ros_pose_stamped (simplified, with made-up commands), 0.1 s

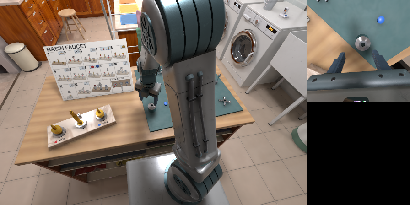R 436 78 99, 0 1 -100, -57 -82 -1, 68. Base. Camera -4 136 681, 58 -11 -80, -19 -98 0
pose: {position: {x: 0.4359, y: 0.0785, z: 0.0990}, orientation: {x: -0.954, y: 0.301, z: 0.000, w: 0.004}}
gripper: {position: 0.0675}
base: {forward: 0.0000, left: 0.0000, turn_left: 0.000}

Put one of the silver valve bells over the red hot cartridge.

pose: {position: {x: 0.4369, y: 0.0622, z: 0.0859}, orientation: {x: -0.964, y: 0.268, z: -0.001, w: 0.000}}
base: {forward: 0.0000, left: 0.0001, turn_left: 0.000}
